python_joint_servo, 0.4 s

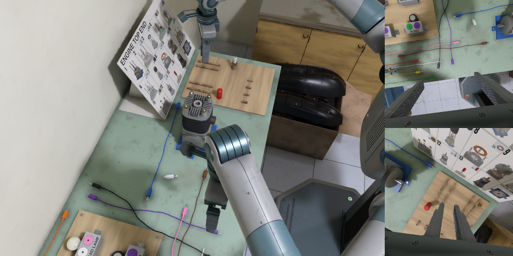R joints 113 30 -118 79 -68 79 17, 705 -232 984, 0 0 -100, 42 -91 0, 24. L joints 116 63 -92 111 -71 105 -129, 505 376 1101, 0 0 -100, 1 -100 0, 128. Torso joints 650. Base. Camera 466 737 1924, 16 -55 -82, -96 -29 0
right.servo_j([1.964, 0.531, -2.056, 1.377, -1.180, 1.373, 0.297])
right.gripper.move(0.024)
left.servo_j([2.024, 1.097, -1.601, 1.944, -1.238, 1.834, -2.246])
left.gripper.move(0.128)
torso.move(0.650)
base.move(0.000, 0.000, 0.000)

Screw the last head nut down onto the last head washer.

right.servo_j([1.821, 0.629, -2.007, 1.279, -1.294, 1.357, -0.600])
left.servo_j([2.023, 1.097, -1.602, 1.945, -1.239, 1.833, -2.246])
